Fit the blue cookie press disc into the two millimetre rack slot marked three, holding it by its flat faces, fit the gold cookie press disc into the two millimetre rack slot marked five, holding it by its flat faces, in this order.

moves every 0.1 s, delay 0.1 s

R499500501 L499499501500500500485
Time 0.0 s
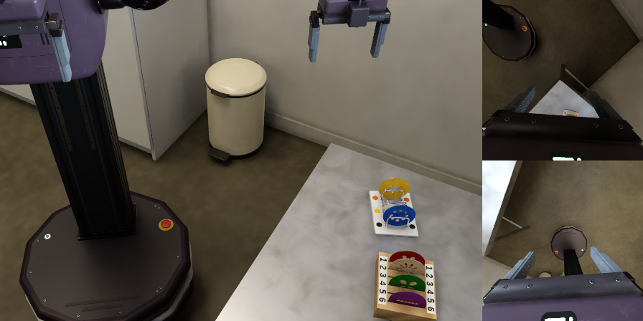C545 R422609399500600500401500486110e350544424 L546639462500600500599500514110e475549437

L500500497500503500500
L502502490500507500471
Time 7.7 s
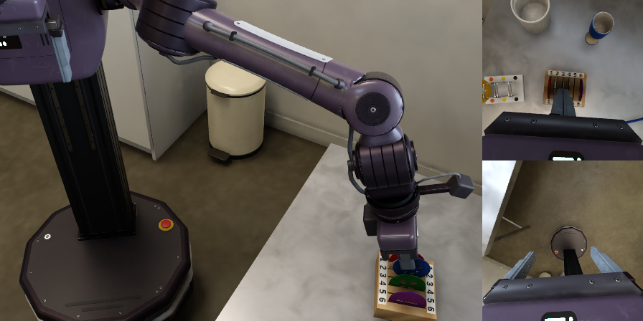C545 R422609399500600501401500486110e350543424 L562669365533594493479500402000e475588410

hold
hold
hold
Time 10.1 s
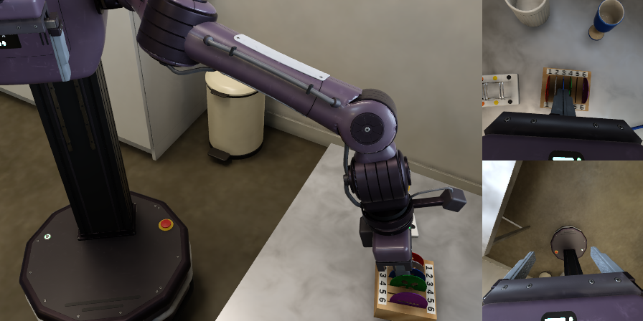C545 R421609399500600500401500486110e350543424 L562675365534594493479500402000e475592410

hold
hold
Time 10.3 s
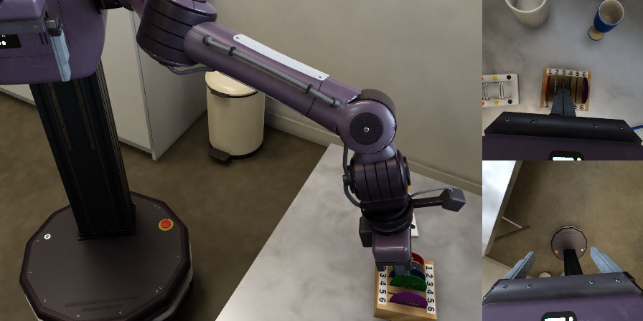C545 R422609399500600501401500486110e350544424 L562675365534594493479500402000e475592410

hold
hold
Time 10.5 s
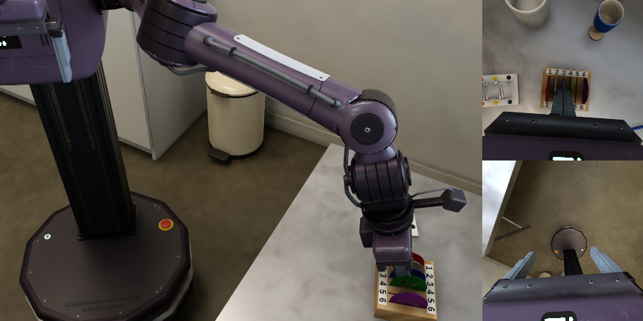C545 R422609399500600501401500486110e350543424 L562675365534594493479500402000e475592410

hold
L499500501500500500510
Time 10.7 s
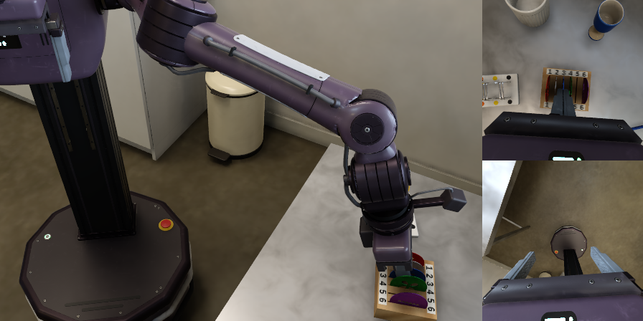C545 R422609399500600500401500486110e350543424 L562675365534594493479500402000e475592410

L499500502500500500507
hold
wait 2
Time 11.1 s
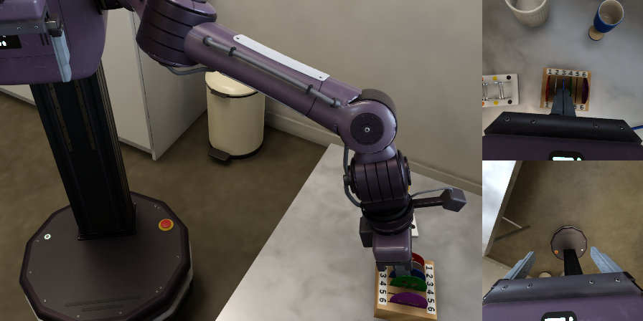C545 R422609399500600500401500486110e350543424 L562675365534594493479500402004e475592410

L498498501
hold
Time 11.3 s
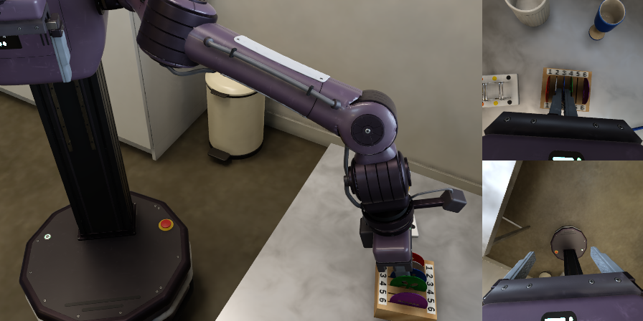C545 R422609399500600501401500486110e350543424 L562676365534594493479500402004e475592410

hold
hold
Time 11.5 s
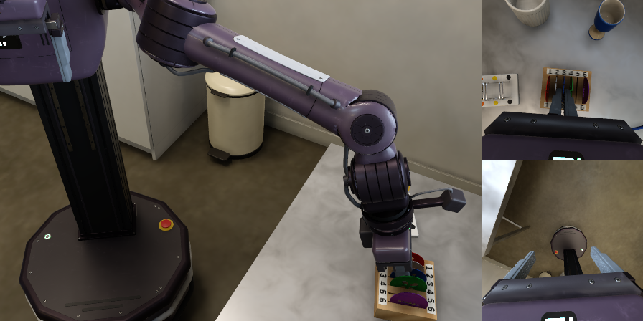C545 R422609399500600500401500486110e350543424 L562675365534594493479500402004e475592410

L499494501
L499489501
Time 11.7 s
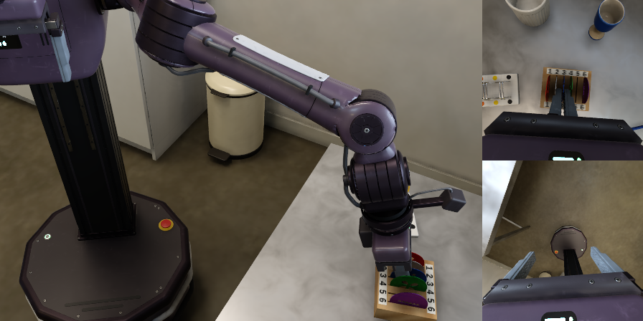C545 R422609399500600500401500486110e350543424 L562675365534594493479500402004e475591410

L499484502
L499479503500500501518
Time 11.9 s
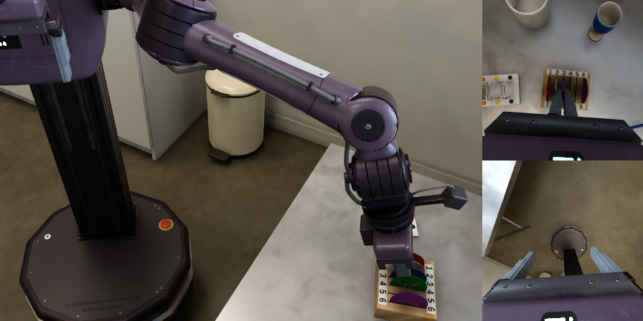C545 R422609399500600501401500486110e350543424 L562673365534594493479500402004e475590410

L500475512501499504500
L501476525501497507500
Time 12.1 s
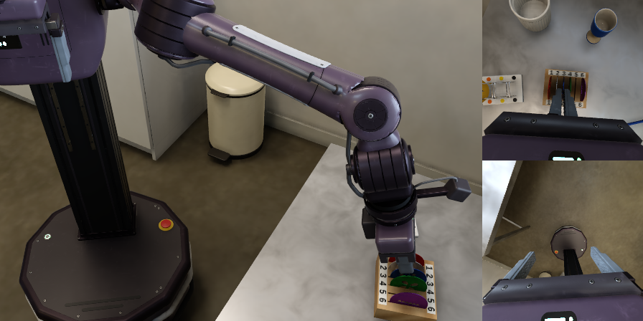C545 R422609399500600501401500486110e350543424 L562668366532594493479500402004e476586411

L503484538501496508500
L505493547501496509500
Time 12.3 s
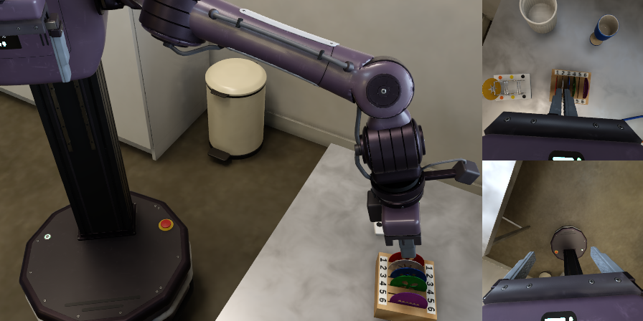C545 R422609399500600501401500486110e350543424 L563663373527596495482499402006e478582414

L505499549501497510500
L505502549502496510500
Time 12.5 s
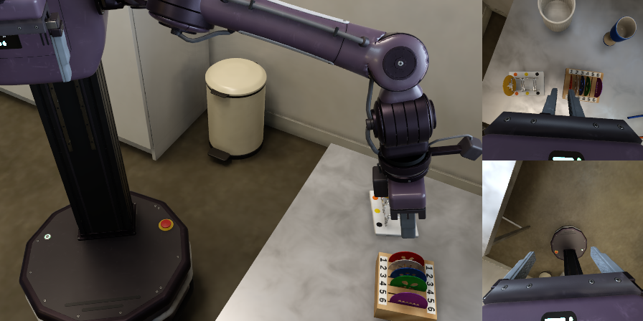C545 R422609399500600501401500486110e350543424 L564662384520598496485499401022e482580416

L505503550502496510500
L505503548502496510500
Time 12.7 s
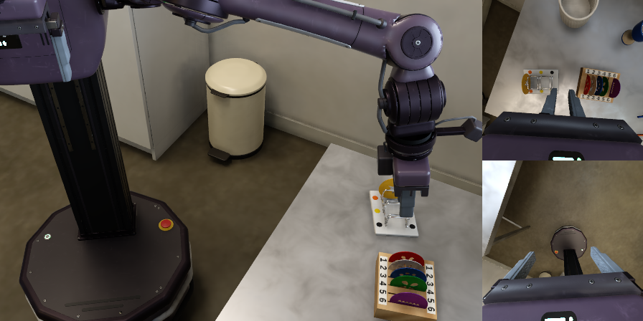C545 R422609399500600501401500486110e350543424 L566663394513599498488499401022e487579419

L504502542501497508500
L503501534501497506500e519493517
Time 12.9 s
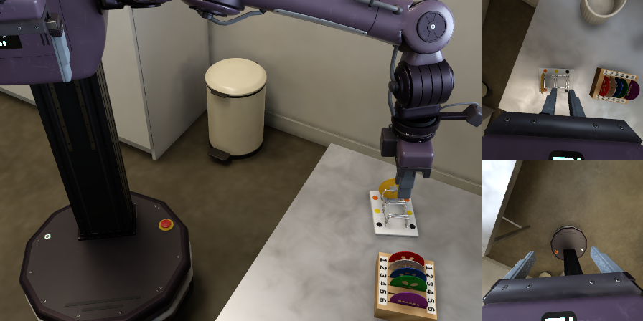C545 R422609399500600501401500486110e350543424 L567664404506600499491499400022e492578422

L500500522501498504500e514493514
L499499510
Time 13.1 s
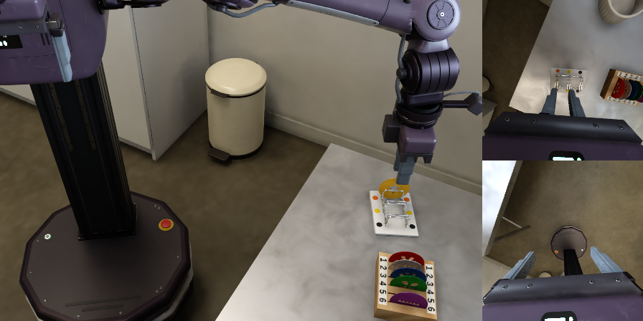C545 R422609399500600500401500486110e350544424 L568664411501600499493500400022e494576426

L499499504500500501500
hold
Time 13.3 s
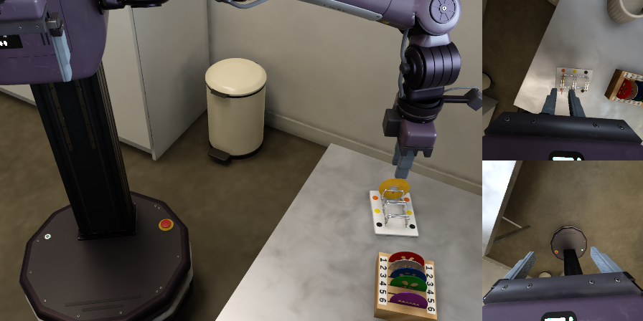C545 R422609399500600500401500486110e350544424 L568664412500600500493500400022e495576426

hold
hold
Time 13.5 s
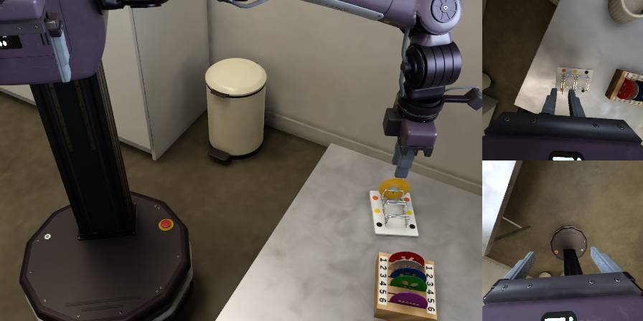C545 R422609399500600501401500486110e350544424 L568664412500600500493500400022e495576426

L498499501
hold
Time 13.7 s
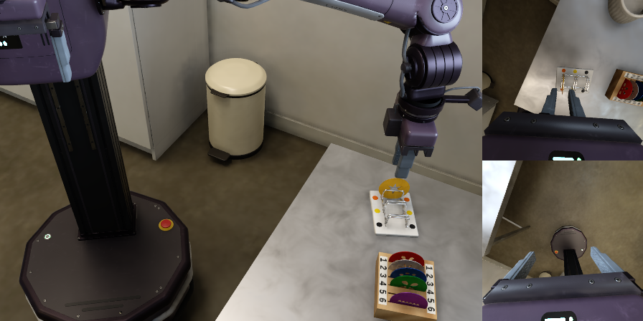C545 R422609399500600500401500486110e350544424 L568664412500600500493500400022e495576426

hold
hold
hold
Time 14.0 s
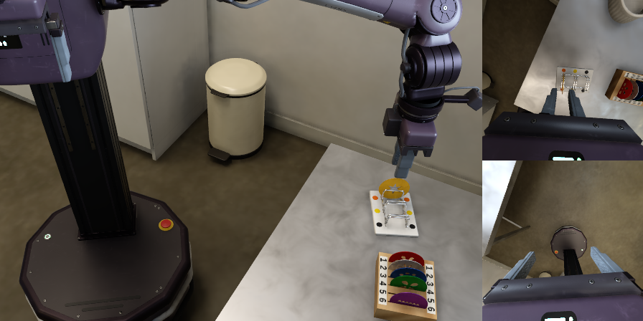C545 R422609399500600500401500486110e350544424 L568664412500600500493500400022e495576426

L499505501
L498512500
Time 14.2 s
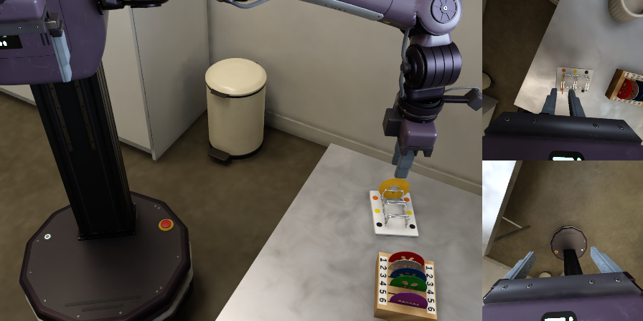C545 R422609399500600500401500486110e350544424 L568665412500600500493500400022e495577426

L498516500
L498517501
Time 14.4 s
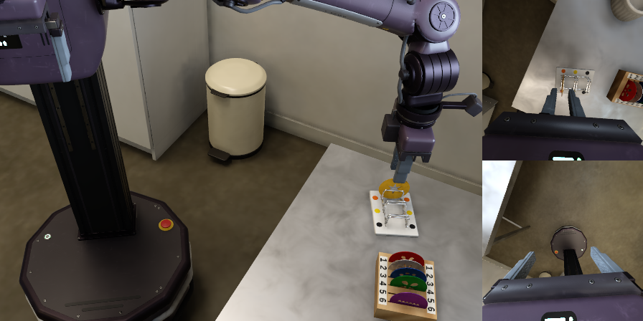C545 R422609399500600500401500486110e350544424 L568669412500600500493500400022e496579425

L498513501500499500500
L499508501
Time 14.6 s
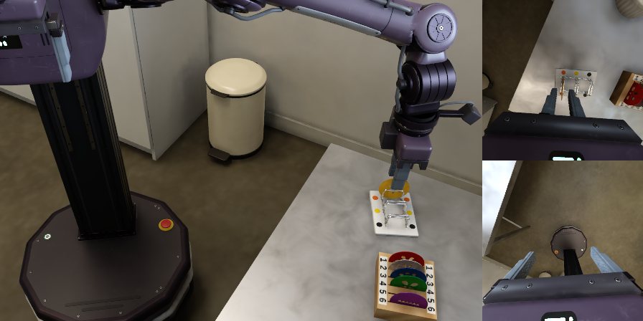C545 R422609399500600501401500486110e350544424 L567673412499600500494500400022e496580425

L499503501
hold
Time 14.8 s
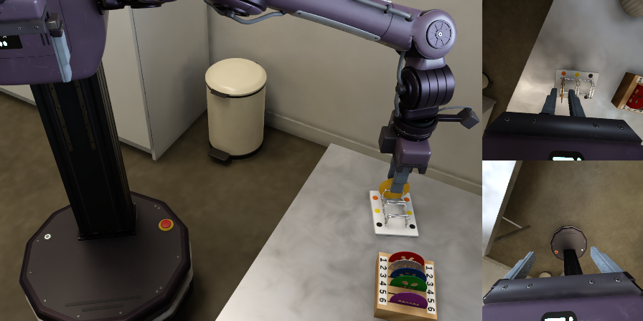C545 R422609399500600500401500486110e350544424 L568674412500600500494500400022e496581425

hold
L499499501500500499478
